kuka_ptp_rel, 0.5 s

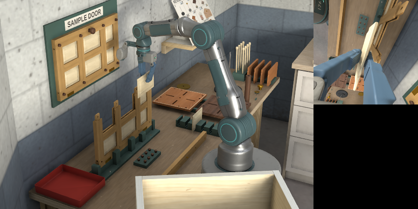R joints 16 19 85 -1 75 75, 556 -154 384, 0 -1 -100, 100 -2 0, 13. Torso joints 136. Base. Camera -509 1792 1310, 41 -80 -43, -89 -45 0

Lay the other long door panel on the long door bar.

PTP_REL {A1 -5.75, A2 2.69, A3 -4.33, A4 -0.16, A5 1.86, A6 6.28}
GRIP(0.0)
